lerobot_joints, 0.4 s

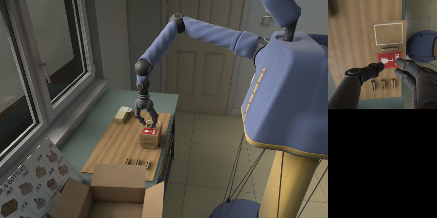R joints 101 27 -115 105 -69 5 -5, 721 -87 169, -2 0 -100, -99 14 2, 28, tips 0 -6 174, 15 45 178, -15 44 177. Torso joints 738. Base. Camera 396 1185 1060, 14 -84 -52, -99 -17 1
{"j1.pos": 100.6, "j2.pos": 26.7, "j3.pos": -114.7, "j4.pos": 105.4, "j5.pos": -69.0, "j6.pos": 4.8, "j7.pos": -4.8, "grip.pos": 18, "thumb_x.pos": 0.0, "thumb_y.pos": -5.7, "thumb_z.pos": 173.9, "index_x.pos": 15.2, "index_y.pos": 44.5, "index_z.pos": 178.3, "middle_x.pos": -15.2, "middle_y.pos": 44.3, "middle_z.pos": 177.5, "t1.pos": 737.7, "forward.pos": 0.0, "left.pos": 0.0, "turn_left.pos": 0.0}

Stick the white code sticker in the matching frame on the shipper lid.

{"j1.pos": 101.0, "j2.pos": 27.7, "j3.pos": -114.9, "j4.pos": 106.2, "j5.pos": -68.7, "j6.pos": 3.3, "j7.pos": -5.6, "grip.pos": 21, "thumb_x.pos": 0.0, "thumb_y.pos": -21.7, "thumb_z.pos": 176.9, "index_x.pos": 15.2, "index_y.pos": 36.4, "index_z.pos": 178.3, "middle_x.pos": -15.2, "middle_y.pos": 37.4, "middle_z.pos": 178.5, "t1.pos": 737.8, "forward.pos": 0.0, "left.pos": -0.1, "turn_left.pos": 0.0}
